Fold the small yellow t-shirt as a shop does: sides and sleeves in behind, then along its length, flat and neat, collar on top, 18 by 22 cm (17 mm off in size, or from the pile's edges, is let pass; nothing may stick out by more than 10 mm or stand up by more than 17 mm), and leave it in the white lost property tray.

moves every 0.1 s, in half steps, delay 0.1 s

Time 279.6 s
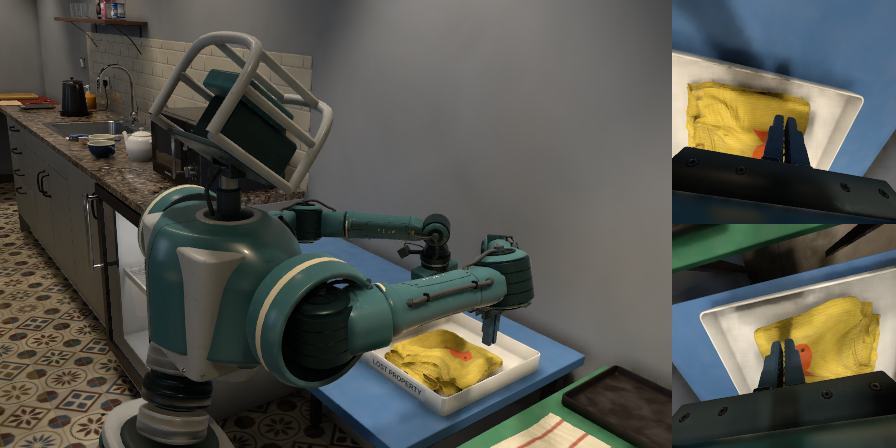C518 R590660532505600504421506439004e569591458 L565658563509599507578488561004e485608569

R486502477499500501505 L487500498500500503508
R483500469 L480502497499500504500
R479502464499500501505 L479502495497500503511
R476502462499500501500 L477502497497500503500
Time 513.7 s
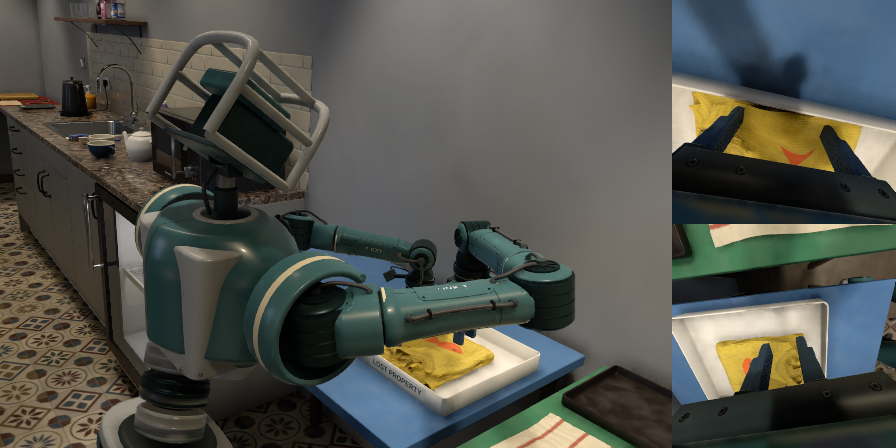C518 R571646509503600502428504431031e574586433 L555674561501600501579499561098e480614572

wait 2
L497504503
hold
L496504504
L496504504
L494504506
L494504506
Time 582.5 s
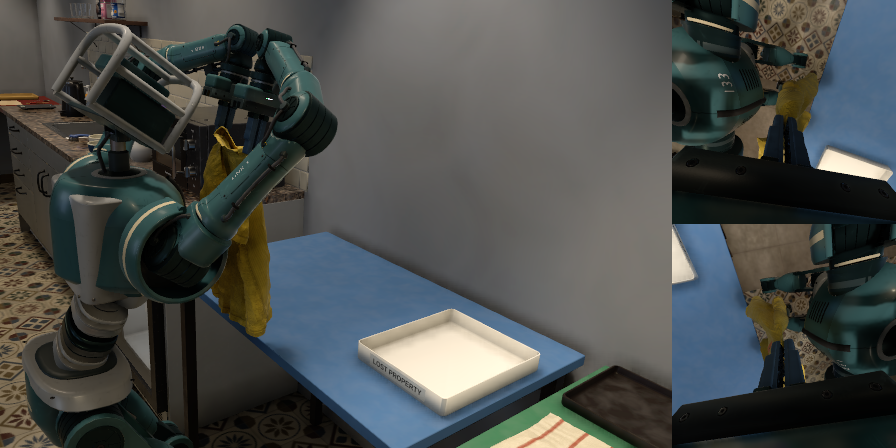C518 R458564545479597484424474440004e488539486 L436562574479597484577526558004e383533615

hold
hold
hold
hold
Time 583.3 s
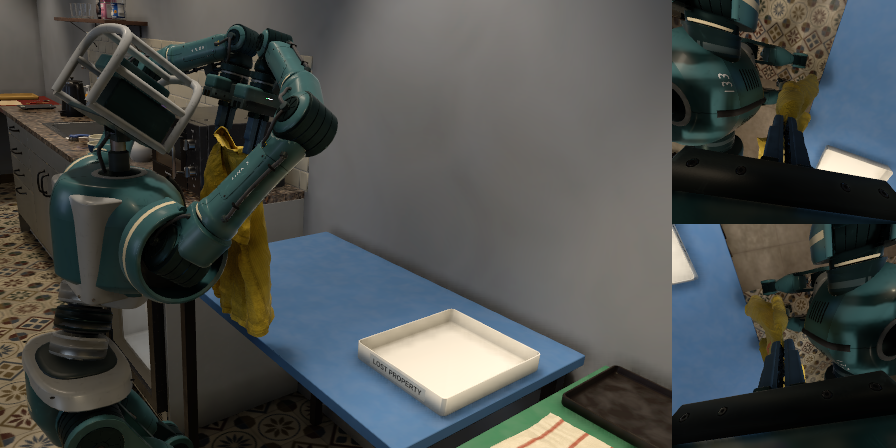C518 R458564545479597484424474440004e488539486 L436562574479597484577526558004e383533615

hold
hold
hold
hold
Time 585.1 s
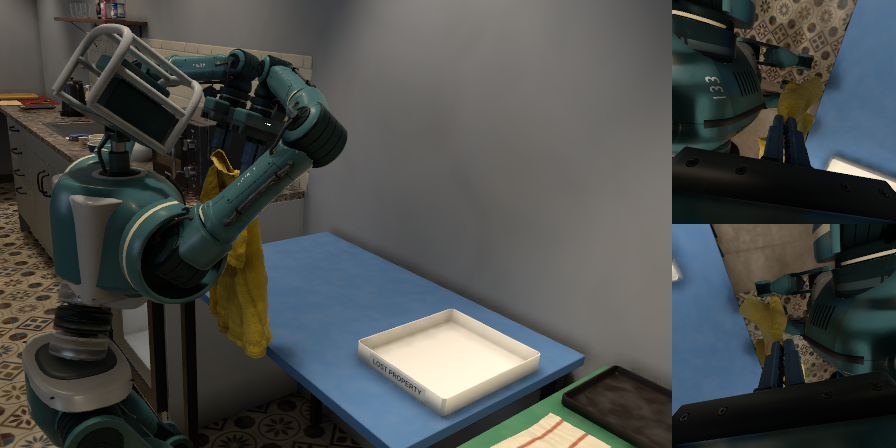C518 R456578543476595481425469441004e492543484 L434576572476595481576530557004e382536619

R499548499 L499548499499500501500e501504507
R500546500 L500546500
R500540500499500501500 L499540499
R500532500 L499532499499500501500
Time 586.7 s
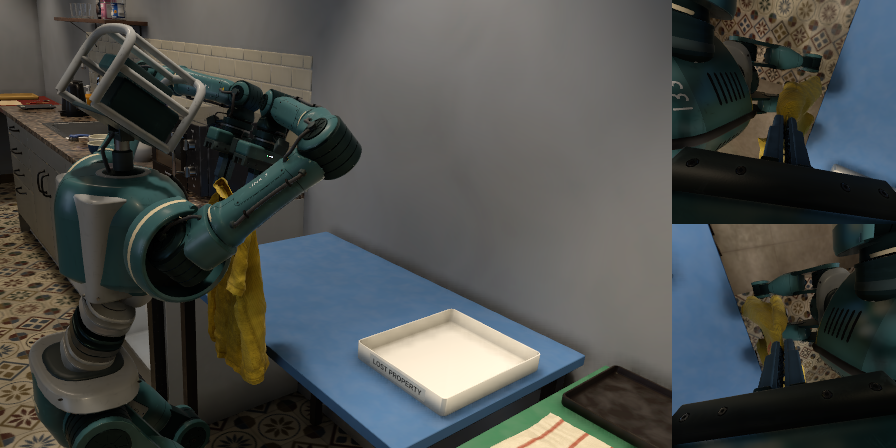C518 R458593545475595480425468442004e501548487 L437591574475595480576532557004e387537624

B539500500
B524500500
hold
hold
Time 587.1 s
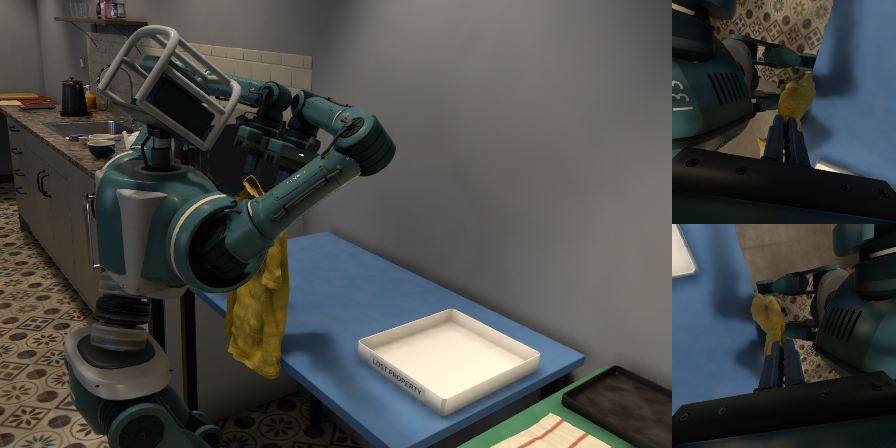C518 R472593556474594480426467442004e513548497 L451592585474594479576533556004e399537634

hold
hold
hold
hold
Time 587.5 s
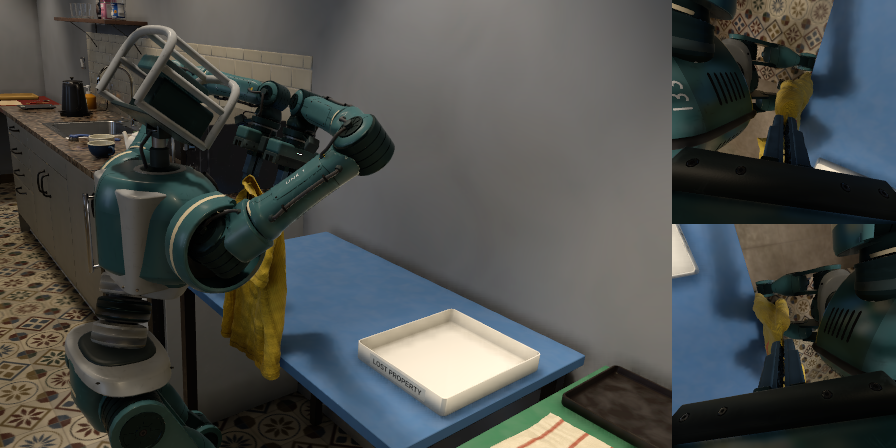C518 R472593555475595480426468442004e513548496 L450591584474595480576533556004e399537633

hold
hold
hold
hold
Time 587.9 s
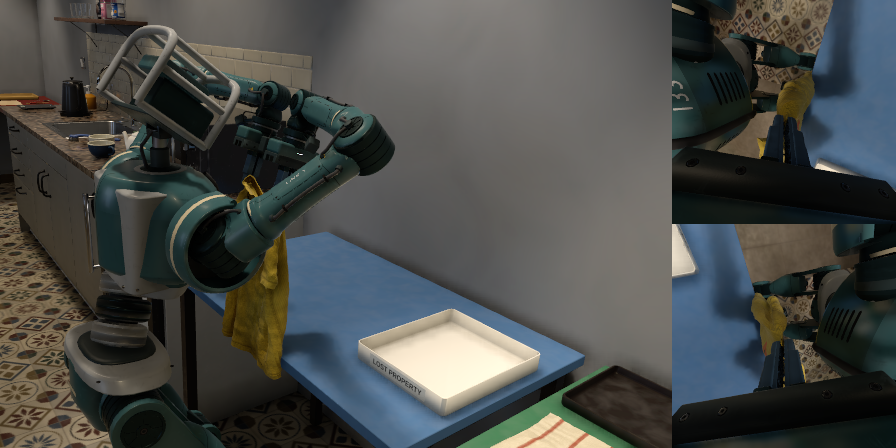C518 R472593555474595480426468442004e513548496 L450591584474594480576533556004e399537633

hold
hold
hold
hold
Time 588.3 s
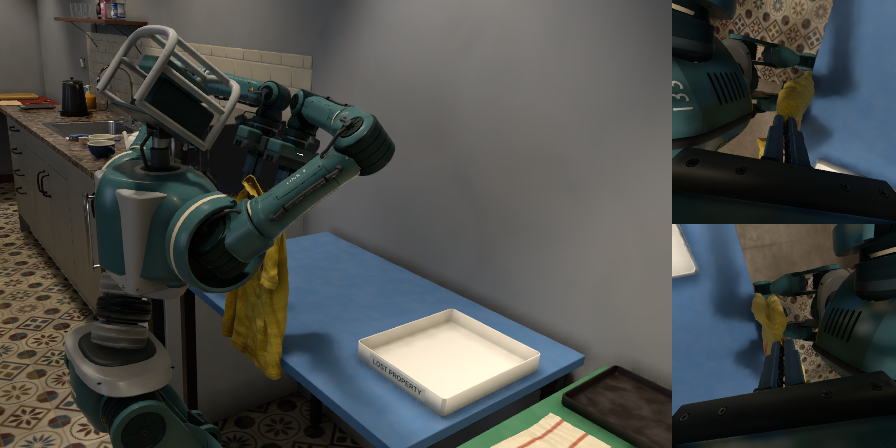C518 R472593555474595480426468442004e513548496 L450591584474594480576533556004e399537633

hold
hold
hold
hold
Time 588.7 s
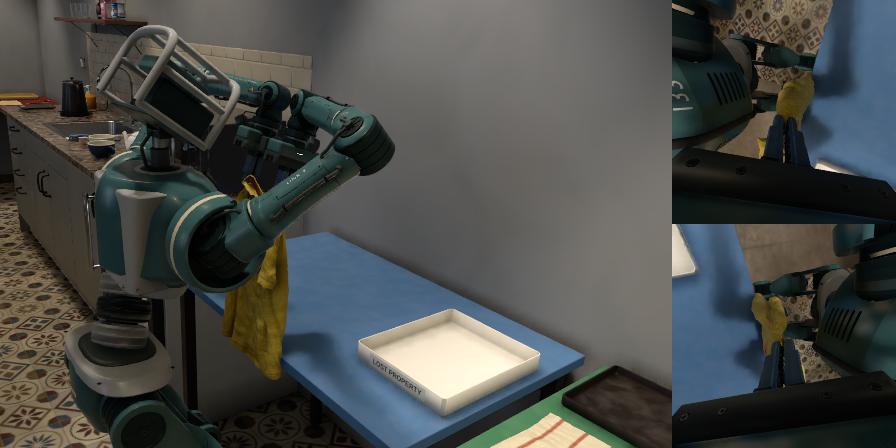C518 R472593555474595480426468442004e513548496 L450591584474594480576533556004e399537633

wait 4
R503502503 L503502503
R506504506 L507504504
R510506507501500499500 L510508507501500499500
R514508509 L513510510
R518512513501500499500 L515512513501500499500
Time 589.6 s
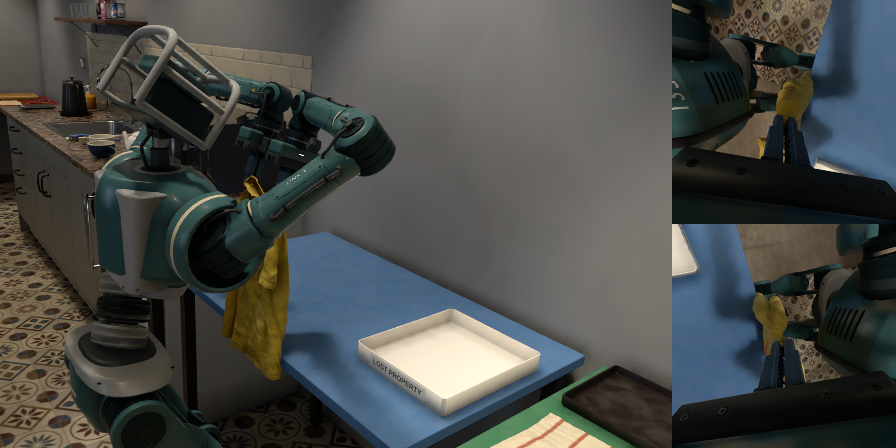C518 R473594556475595480425468442004e513548497 L451592585475595480576532557004e400538634

R522516517501500499500 L522516517501500499500
R525520520503500497500 L527520522503500497500
R528522523 L529524522503500497500
R531524526503500497500e504508513 L532526524504500496500
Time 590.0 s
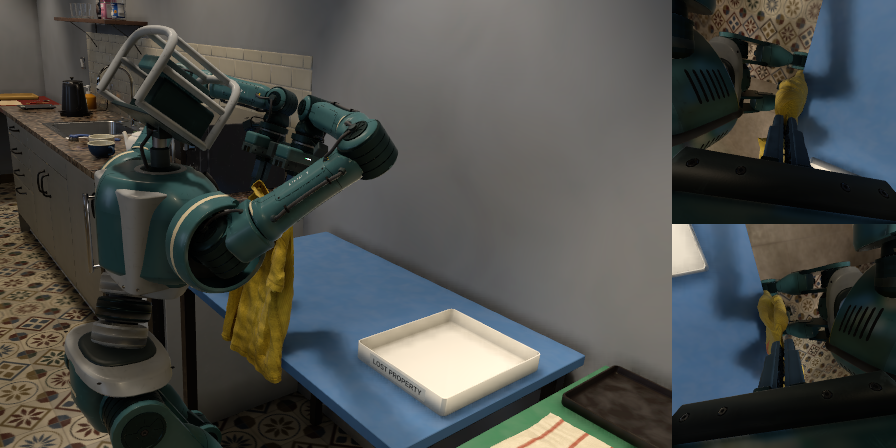C518 R477597560476595482425470441004e515550499 L455595588476595481576531557004e402539634

R535528527503500494500e504508513 L535528527
R539532529503500494500e507512516 L538532530503500494500
R541534530504500496500e510516516 L541534530503500494500
R541538533504500496500e510518519 L542538532504500493500
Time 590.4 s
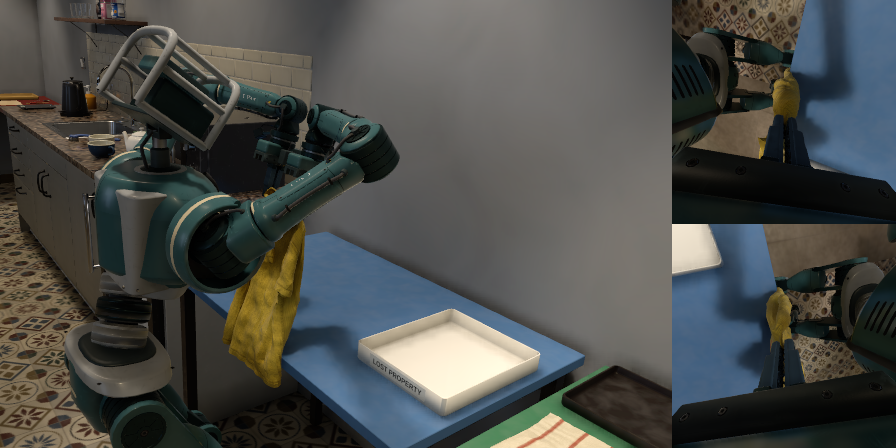C518 R484603565479596483424473441004e516553502 L462601594478596483577527558004e407542635

R541540533506500494500e510518519 L542542532506500494500
R543544533506500494500e510518519 L542544534506500494500
R545546535506500494500 L543546536506500494500
R545550535504500493500 L545550535506500492500
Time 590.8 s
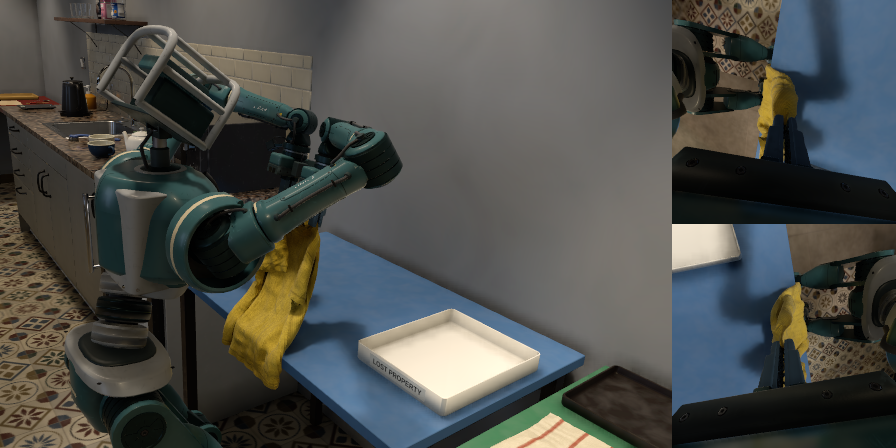C518 R493611572482597487423478440004e518556506 L471610601482597487578522558004e412545636

R545550535506500492500 L545552535506500492500
R545550535506500492500 L545552535506500492500
R545550535507500493500 L543552533506500492500
R543552536507500493500e504520521 L542552534507500493500
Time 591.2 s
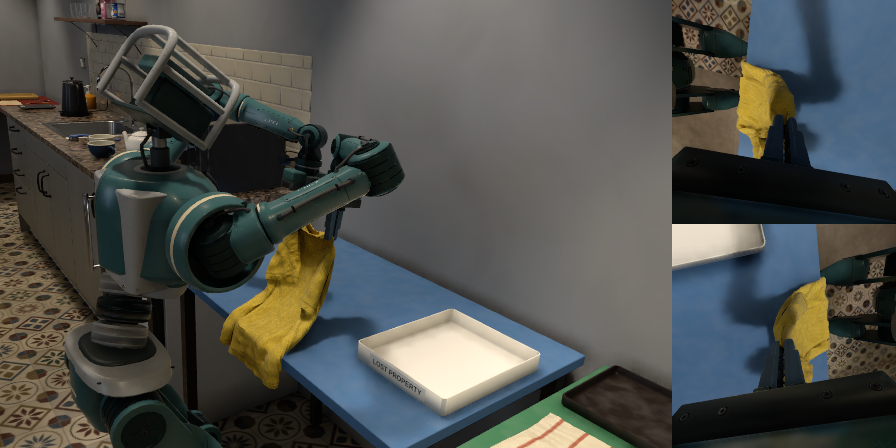C518 R502622579487599490422484439004e520562510 L481620608487599490579516559004e418550637

R545552535506500492500 L543552536507500493500
R546552536506500492500 L545554535506500492500
R546554536506500492500 L545554535506500492500
R545552535507500493500 L543552536506500492500
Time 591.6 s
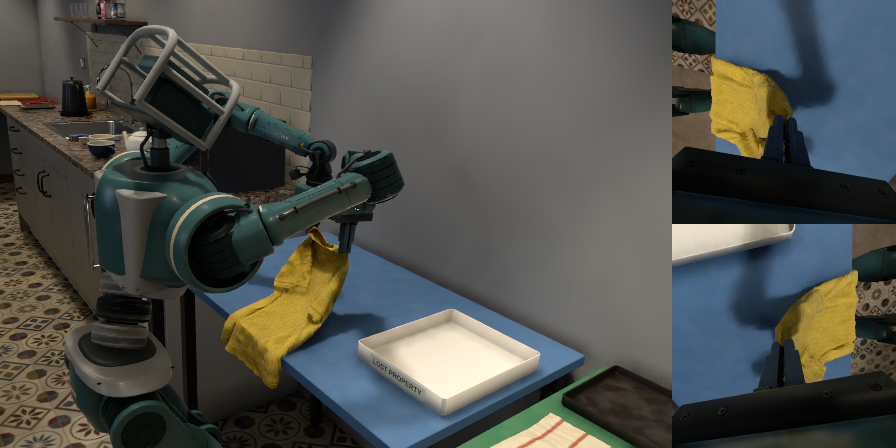C518 R512633586492599494422490438004e521567515 L490631615492600494580510560004e424556638

R542550532507500493500 L543550533506500492500
R542550532506500492500e500524525 L542550532506500492500
R539548532506500492500e498522524 L539548532507500493500
R538544530506500492500e498524524 L538546530507500493500
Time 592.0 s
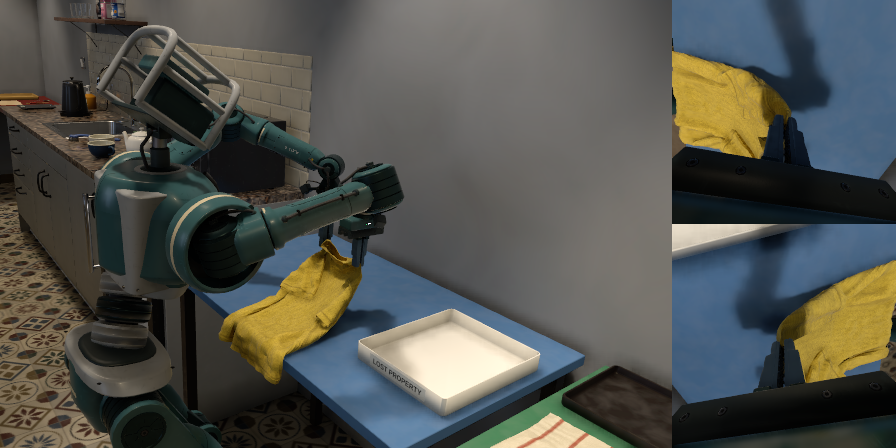C518 R521644593497600498422496438004e522573521 L499642622498600498580503560004e430564638

R536542529506500492500e498526521 L536542529506500492500
R535542527507500493500e498524521 L534542526506500492500
R534538526507500493500 L532538527506500492500e515540504
R531534523506500492500 L529534522504500493500e514538503
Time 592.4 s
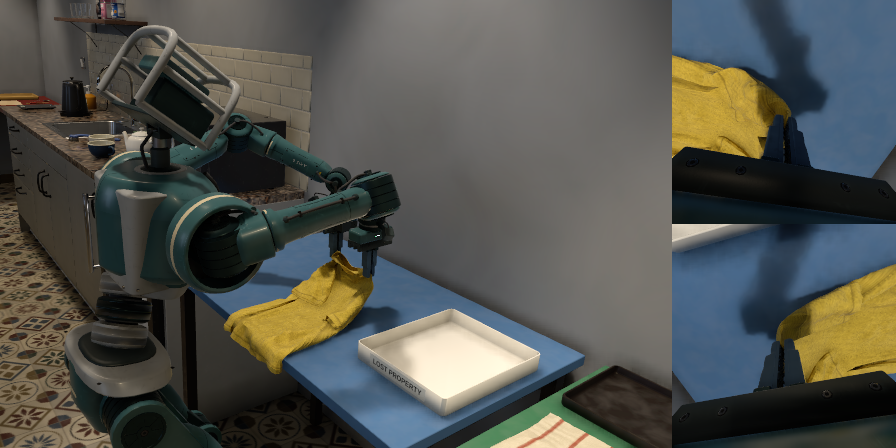C518 R528653599502600502422503438004e522578526 L507651628503600502580497560004e435570637

R527530522504500493500 L527532522504500493500e511530500
R524526519506500494500 L524526519506500494500e513524496
R521524516504500496500 L521522516504500496500e511520494
R517520514504500496500 L517518512504500496500
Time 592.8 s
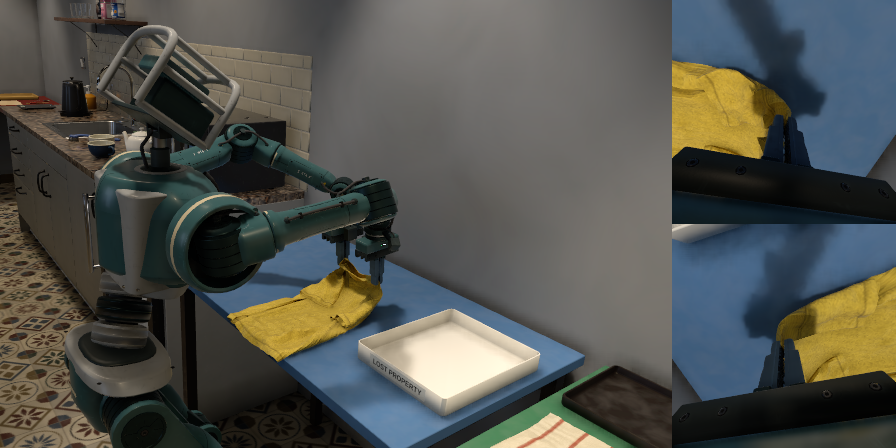C518 R534659604507600505422508438004e521583529 L512657633507600505580491560004e438577637

R513514510 L513514510
R508510506501500496500 L508512506503500497500
R507506504 L506508506
R503504503 L503504503
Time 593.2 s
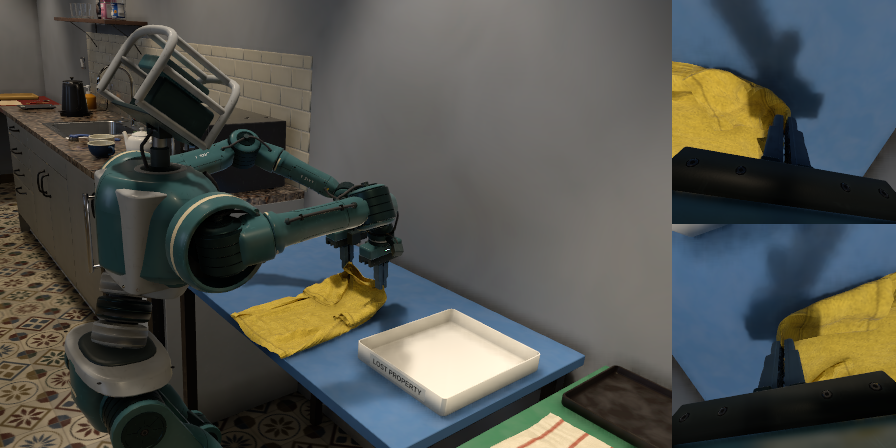C518 R537663606509599507422511438004e521585531 L515661634509599507580488560004e440580636

L501500501
hold
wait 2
R501500501 L501502501
R503502503501500499500 L503504503
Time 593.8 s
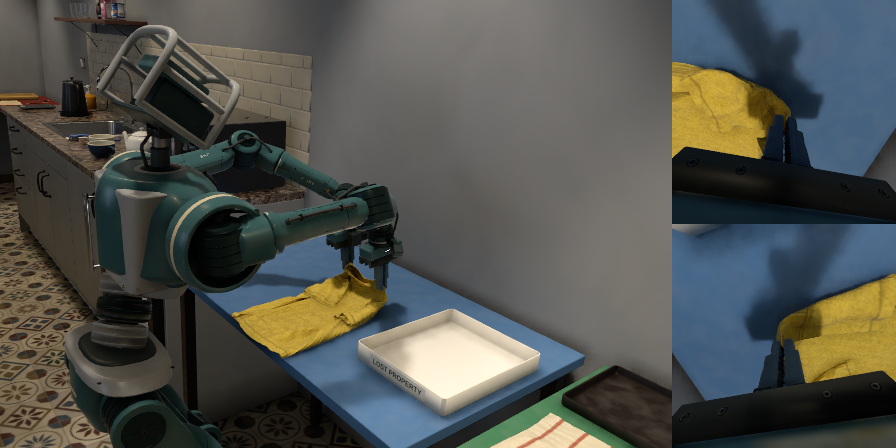C518 R537663606510599507422512438004e520586531 L516661635509599508579488560004e440580636

R506508506 L507508504500500497500
R511512509501500499500 L510510507501500496500
R515516510503500497500 L514514511503500497500
R518516513504500496500 L517518514503500497500e510526496
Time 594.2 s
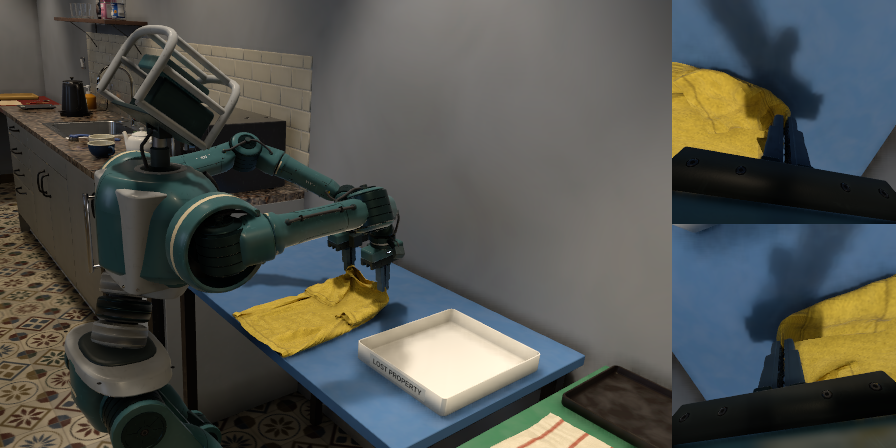C518 R539665607510599508422513439004e520587532 L517663636511599508579486560004e441582635

R518518513 L518518513503502497500e509530497
R517518514503500497500 L518518513504500496500e506532500
R518520516503500494500 L520518514503500494500e511526494
R521520516503500494500 L518522516503500494500e511522492
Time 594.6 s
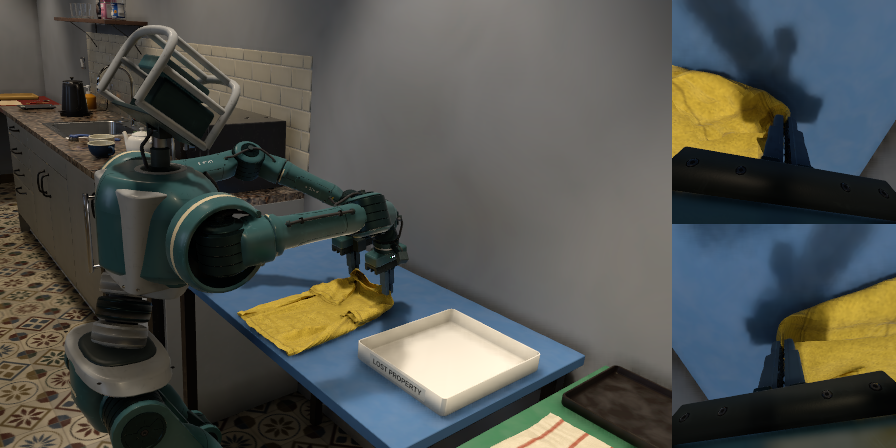C518 R542669610513599510423516439004e519591535 L521667639513599510579484559004e443588635

R521520516504500496500 L520520517504500496500e511524489
R520518514504500496500 L518520513504500496500e514526489
R518518513 L518518513
R518518513503500494500 L520516514504500496500
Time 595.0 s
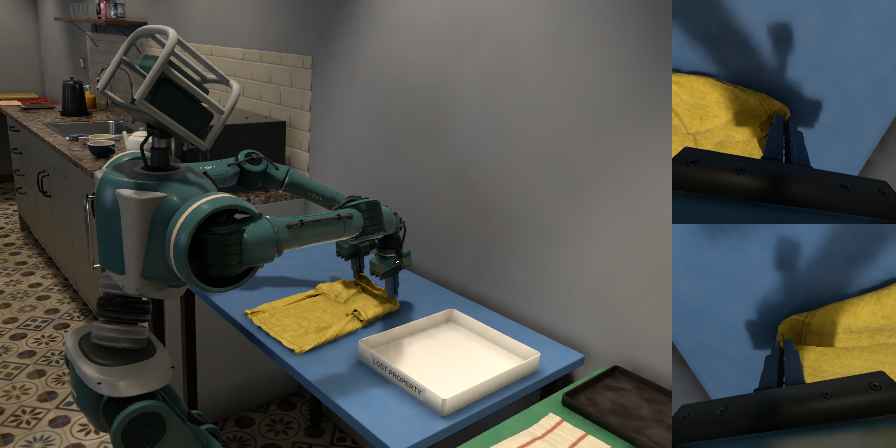C518 R547673613515598512423520439004e517595538 L525671642515598512579480559004e445593632

R517514514 L517514512
R515512510503500497500 L513512510503500497500
R510508507 L508508509
R507506504501500499510 L508504506500500497510
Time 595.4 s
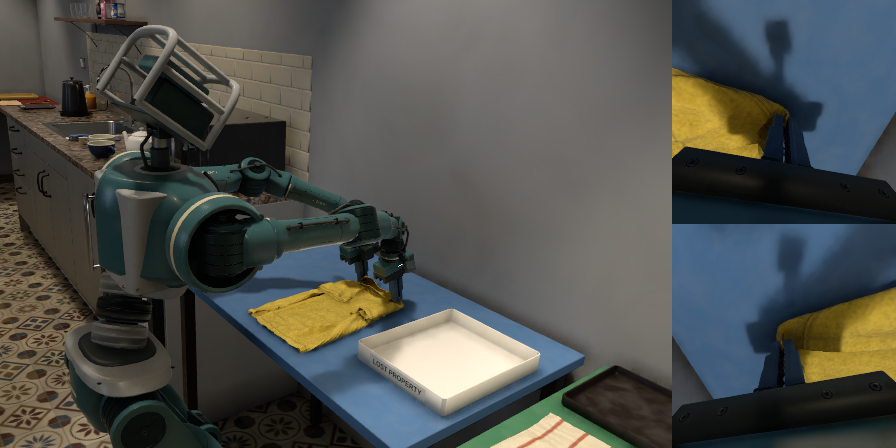C518 R550676616517598514424522439004e515599541 L528674645517598514578478558004e447597629

R508500509 L510500507
R513498510501500496518 L511500509503500497520
R514498511504500493500 L514498511506500494500
R517496512507500493515 L517494512506500492515
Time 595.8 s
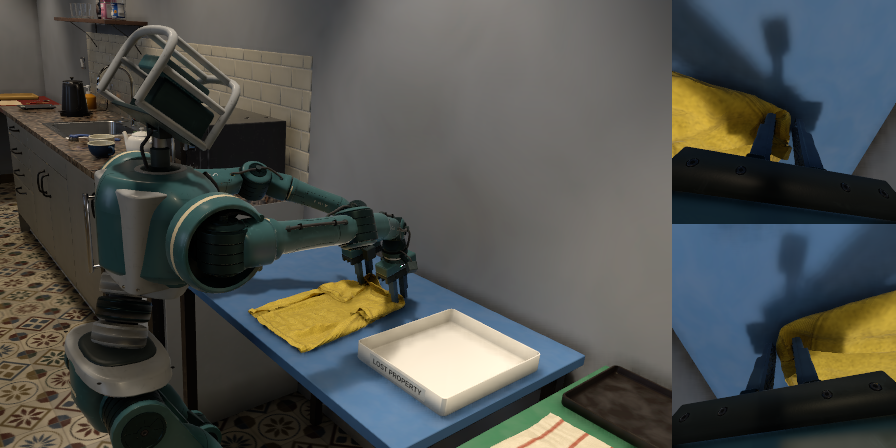C518 R552676617519597515424524440027e514600542 L530674646519597515578476558027e448599628

R517494512507500493500 L517494512506500492500
R514494511504502493504 L515494510507500493503
R510496510504500493500 L511496509506500494500
R507496507504500496500 L507496507
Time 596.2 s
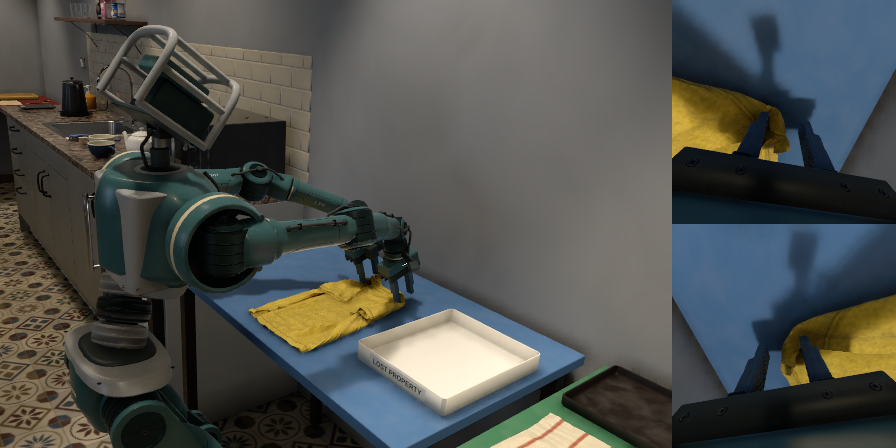C518 R555675620524595518425530441040e513601543 L533673648524595519576469557040e449599627

R504498501 L504498504500500497500
hold
hold
hold
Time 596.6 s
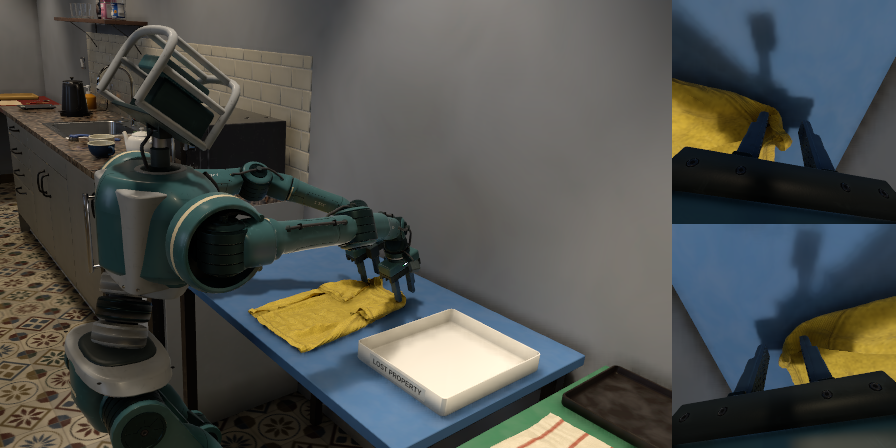C518 R555674620525595520426532441040e514601543 L534672649526595520576468557040e448599627

hold
R500496500 L500496500
R500490500 L500490500
R500482500 L500484500
R500478500 L500478500
R500472500 L500472500
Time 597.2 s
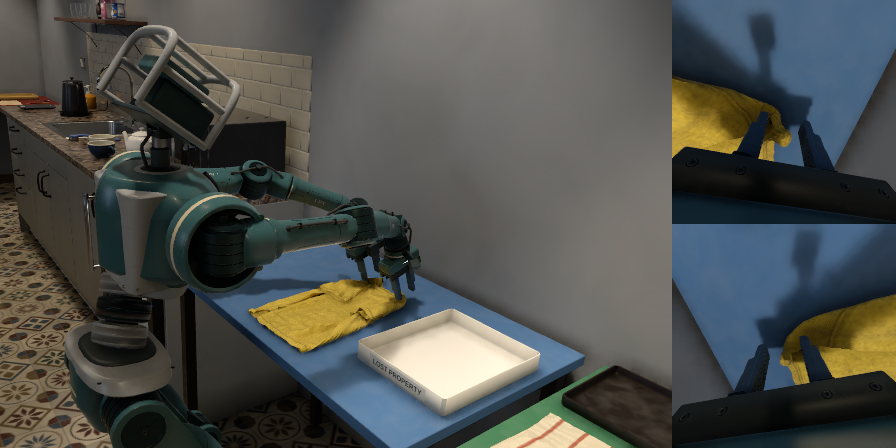C518 R556672620525595520426532442040e514599542 L534671649526595520576468557040e448598628

R499470499 L499468499
R496466493497500503500e504472496 L493466496499500504500e498486507
R492462489494500506500 L486464494496500507500e497474506
R485460479493500507500 L476462490494502508500
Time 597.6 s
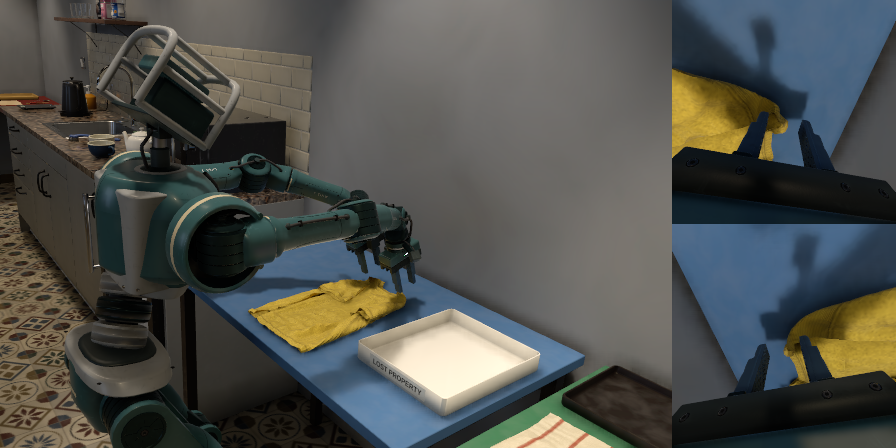C518 R555666620525595519425531441040e515595541 L533664649525595519576469557040e447594629

R476460470493498510500 L466462483494502508500
R471462461493498510500 L458464474493502510500
R467464457493500510500 L454466473493500510500
R462468453493500510500 L448468472491500511500
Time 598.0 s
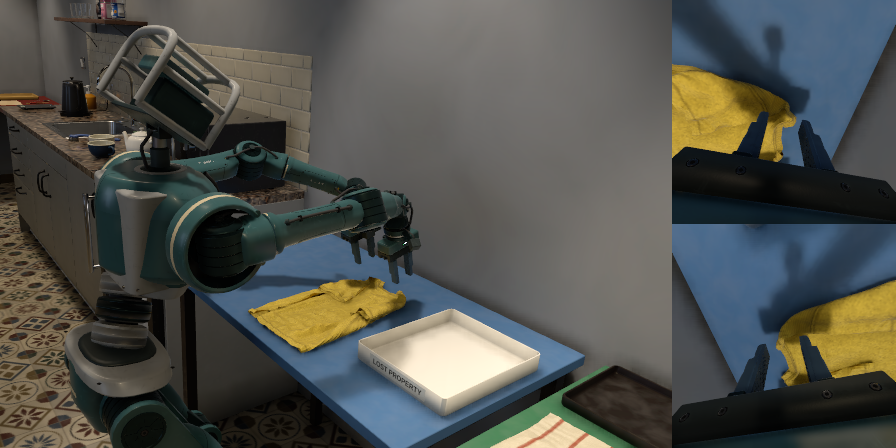C518 R551658614519597515424524439040e518588536 L527657645519597515579476557040e444585633

R462472453491500511500 L448472470491500511500
R464476454491498511500e510468465 L451476470491500511500
R465478459491498508500 L452480471493500510500
R465482459491498508500 L454482473491500508500
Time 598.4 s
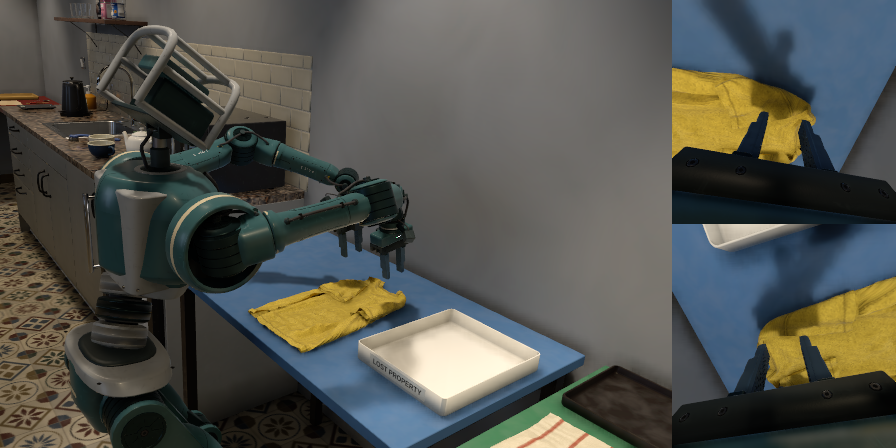C518 R543652604512599510423515438040e521581527 L517651639512599510580485558040e437577638

R464484460493500510500 L457484473491500508500
R467486460494500508500 L457488473493500510500
R467490463494498508500 L461488474494500508500
R471492467494498508500 L464492477496500507500
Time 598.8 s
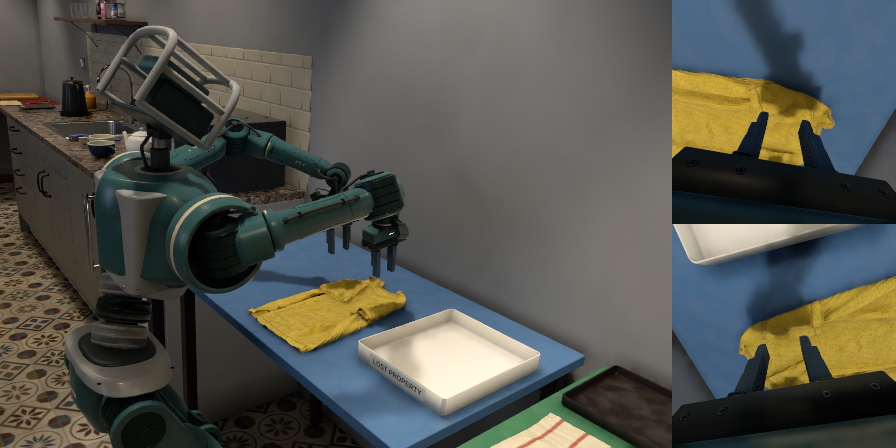C518 R536648596506600505423508437040e523577520 L507647633506600505581492558040e432573641

R475494471494500506500e502486482 L468494481494500506500
R479496476496500504500 L472496483496500504500
R480498480496500504500 L478496486496500504500
R485498484 L483498488
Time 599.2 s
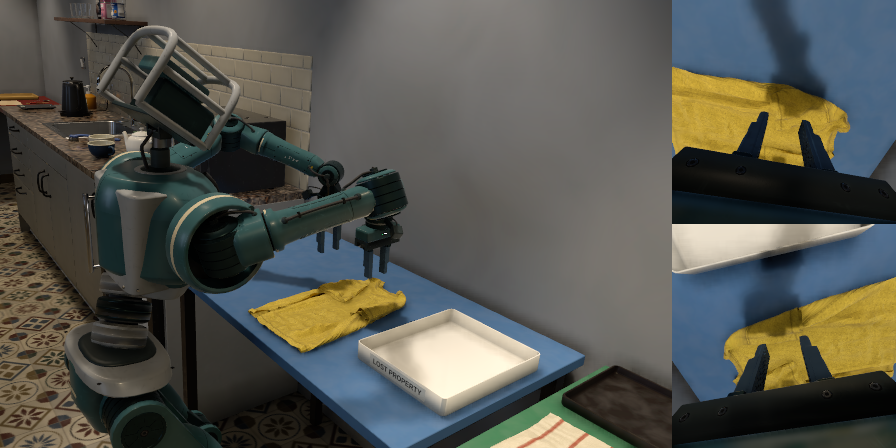C518 R531647590502600501423502436040e524574516 L500646629502600501581498559040e428570643

R490500490 L490500493
R497500494499500501500 L494500497499500501500
R499500499
hold
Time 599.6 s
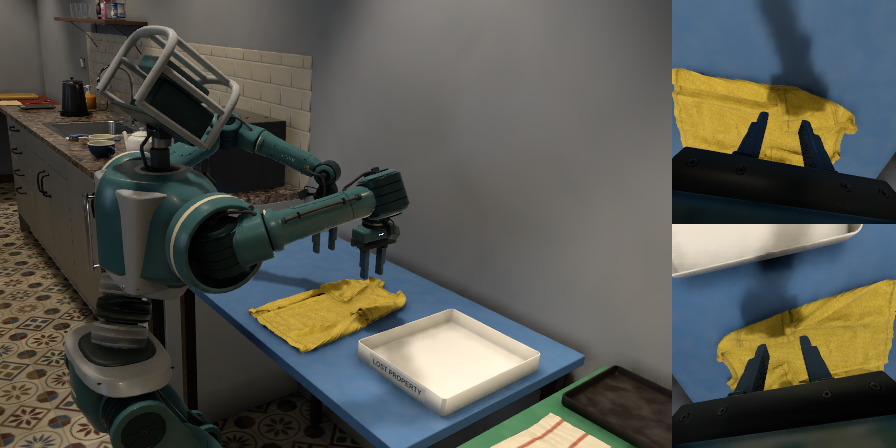C518 R528647587501600500423500436040e524574514 L498645627501600500581500558040e427569643

hold
R500500500500498500500
R501502501500496500500 L500500500500502500500
R501502501500492500500 L500500500500506500500
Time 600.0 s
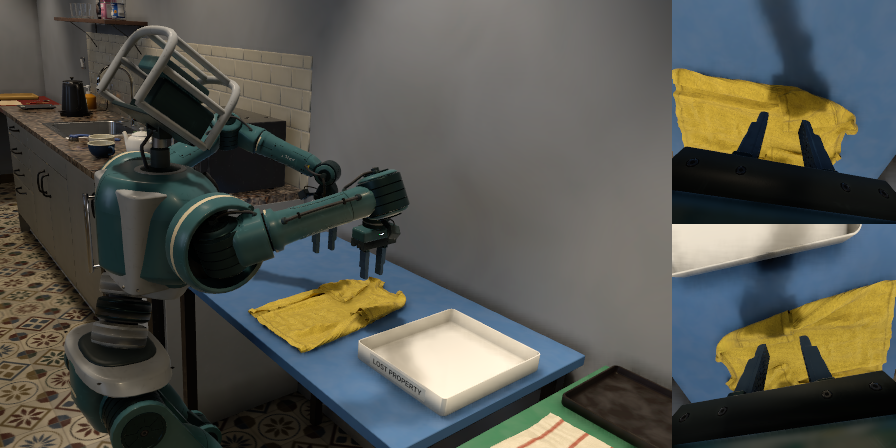C518 R528647587500600500423500436040e524574514 L498645627500600500581500558040e427569644

R503502503500488500500 L500500503500510500500
R504500504500484500500 L500500503500512500500
R503502506500480500500 L500500503500514500500
R501504507500476500500 L500500506500516500500
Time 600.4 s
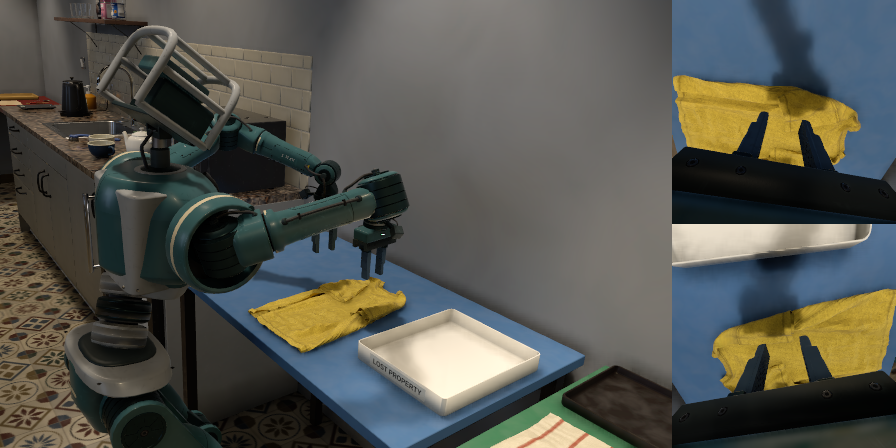C518 R529647588500600500430500429040e524575515 L498645628500600500585500552040e427570644

R503506509499472499500 L500502506500518500500
R503506509499470499500e497502514 L500502506500520500500
R503506509499470499500 L500502506500522500500
R500506508499468499500 L500502506500522500500
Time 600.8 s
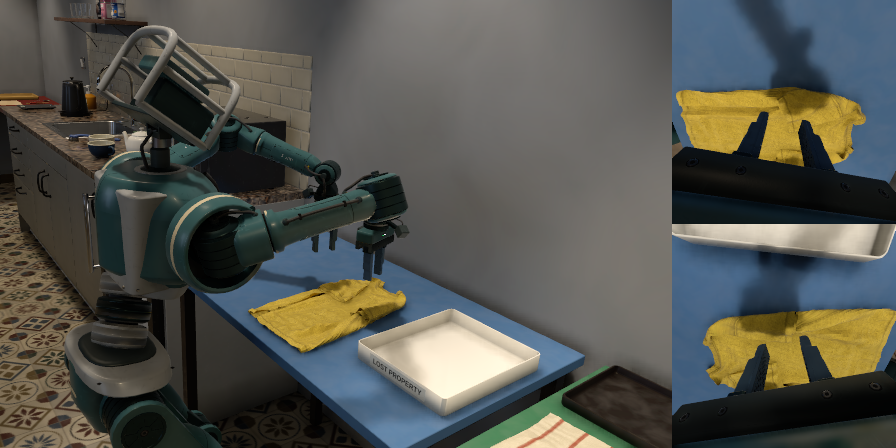C518 R529648590501600499446499416040e524576517 L498646629500600500592500540040e427571644

R500510508499464501500 L500502506500524500500
R498512510499462501500 L500502506500524500500
R498514510499462499497 L500502506500526500497
R496514510499462499500 L501502507500526500497
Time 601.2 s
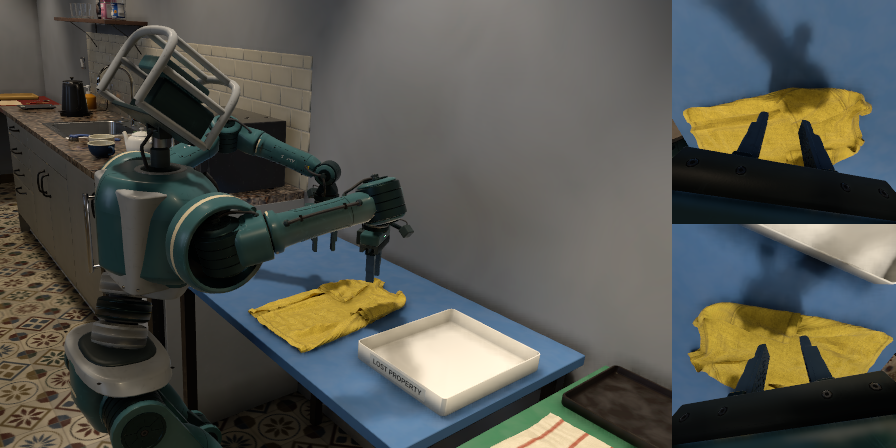C518 R529651592501600498469498405040e524579519 L498646630500600500597500524039e426572645

R496512510499462499500e497506514 L501504507500526500500
R496514510497462500500e496506515 L500504506500528500500
R494514508497462500500e496504513 L498504507500532500500
R490516510497460500500 L498504507500534500500
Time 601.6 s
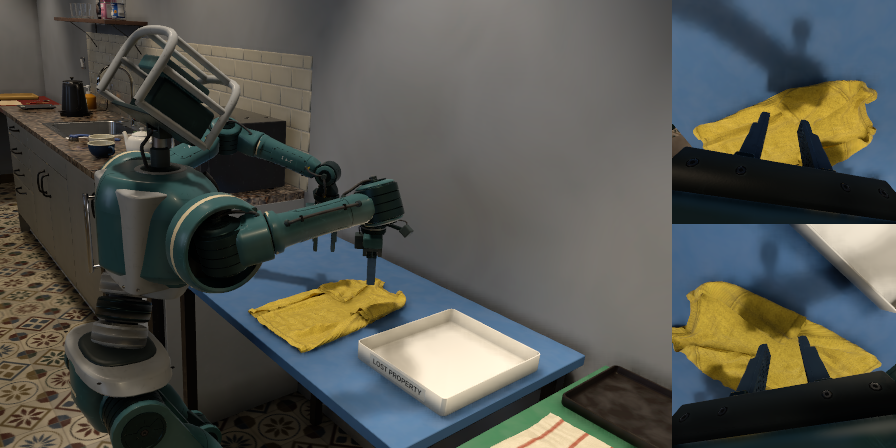C518 R528653594502600496496496400037e524580522 L498647631500600500600500504037e426573646

R490516510497460500500 L501504507500534500500
R487518510497462500500 L501504504500532500500
R487518510497464500500 L500504506500530500500
R487520510497466500500 L500506506500530500500
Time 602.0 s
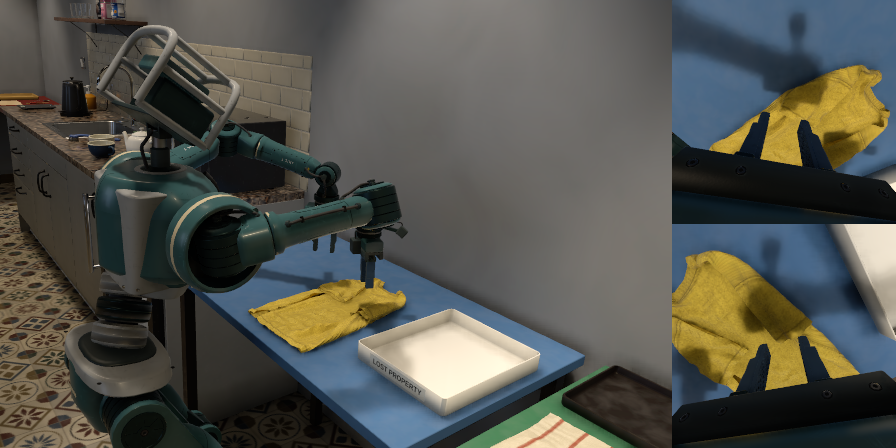C518 R526657596503600495524494403037e523583525 L498648633500600500598500480037e426575647

R489520508497470500500 L500506506500528500500
R490524507497472500500 L501506504500526500500
R491524506497472500500e494508517 L503504503500524500500
R493526504497476500500 L503506503500522500500
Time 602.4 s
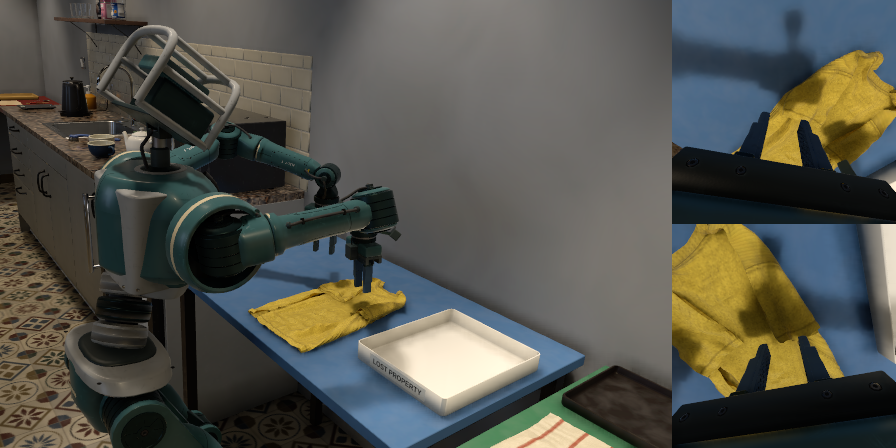C518 R524661597504600493545492411037e522586528 L498649634500600500592500461037e426577647

R494528503499480499500 L503506503500520500500
R496532501499486499500 L501506501500518500500
R499530501499490499500 L501506501500514500500
R499522501497494500500 L501506501500510500500
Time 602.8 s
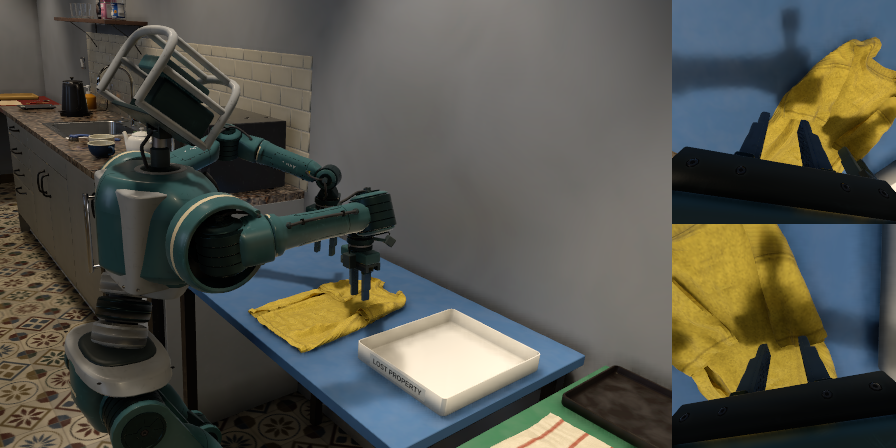C518 R523667598506600492556491418037e521588530 L498650634500600500586500448037e426578648

R500514500 L501502501500506500500
hold
L500500500
hold
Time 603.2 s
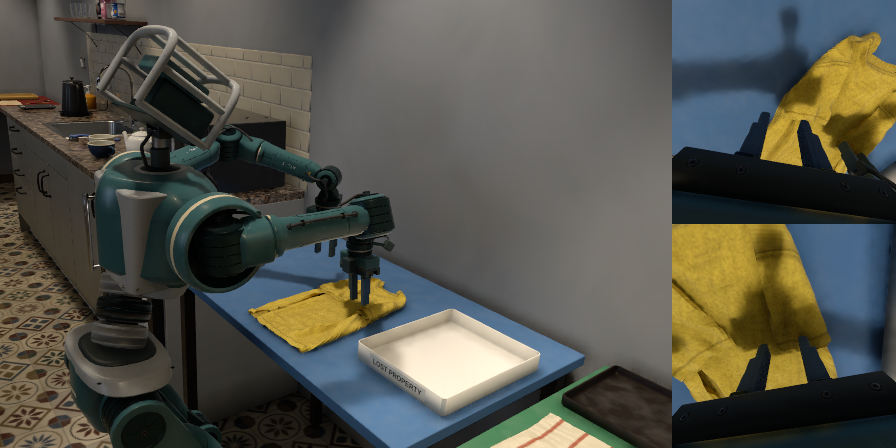C518 R523670598506599491558490419037e521590531 L499650634500600500584500445037e426579648

hold
R499504501500500500503
R497508503500500500505
R496514501
R496516501501500501504
R497520503
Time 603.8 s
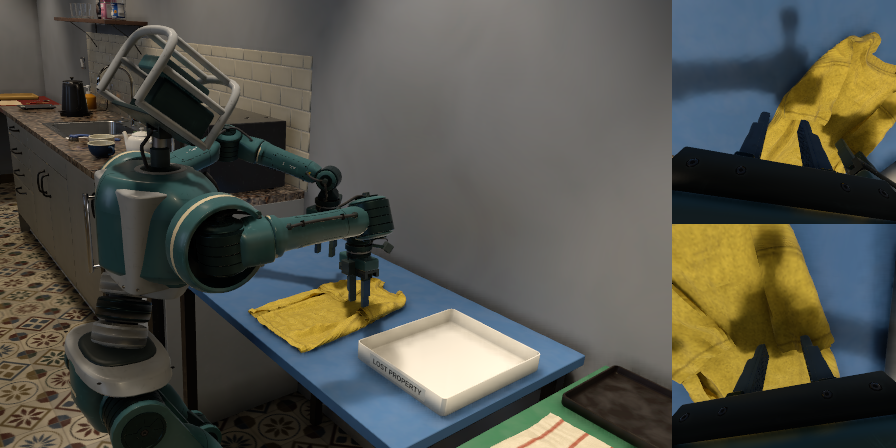C518 R522672598506599491558490419046e521591532 L499651634500600500584500445037e426579648

R500518503503500500500
R499520501
R500518500
R500516500
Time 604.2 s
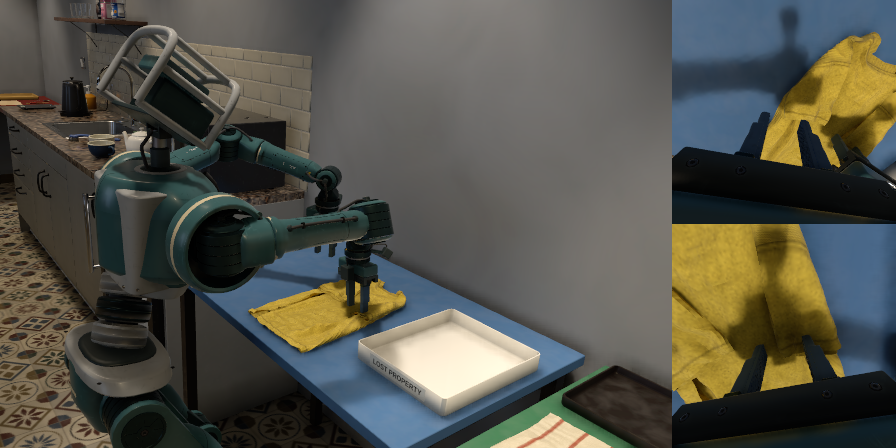C518 R522676598505600493558491419046e521594532 L499650634500600500584500445037e426579648

R500510500
R500506500
hold
hold
